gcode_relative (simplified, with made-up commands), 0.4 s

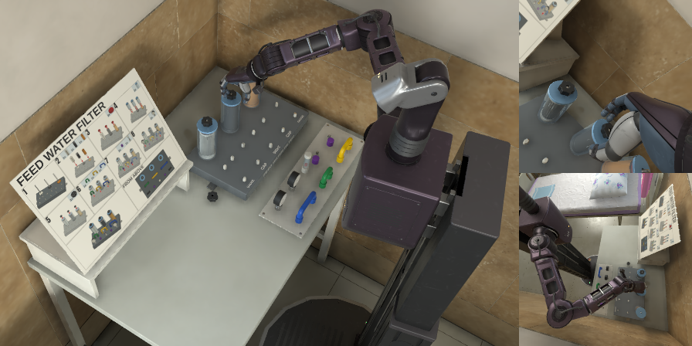R 504 -356 202, 1 0 -100, 99 -11 1, 47, tips 12 10 104, 20 69 105, 5 69 105, -9 34 55, -18 33 50. Base. Camera 128 798 1475, 14 -58 -80, -94 -32 7

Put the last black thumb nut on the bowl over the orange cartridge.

G91 G1 X-40.0 Y75.2 Z-30.6 A-0.4 B-0.1 C12.9 S46.8
M100 (little) 0.0 -1.1 1.1
